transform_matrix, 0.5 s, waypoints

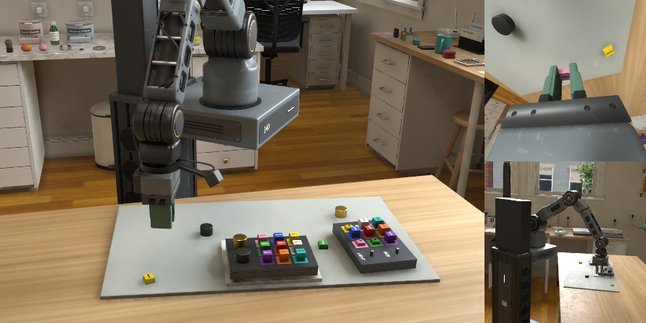R 145 -469 886, -1 -1 -100, 36 -93 0, 17. Base. Camera 664 -1269 1392, -38 84 -38, 91 41 1
matrix: 0.934 0.357 -0.005 0.145 0.357 -0.934 -0.007 -0.469 -0.008 0.005 -1.000 0.886; gripper: 0.017
base: 0.000 0.000 0.000

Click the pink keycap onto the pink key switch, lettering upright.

matrix: 0.877 0.480 0.003 0.323 0.480 -0.877 -0.003 -0.382 0.001 0.005 -1.000 0.888; gripper: 0.000
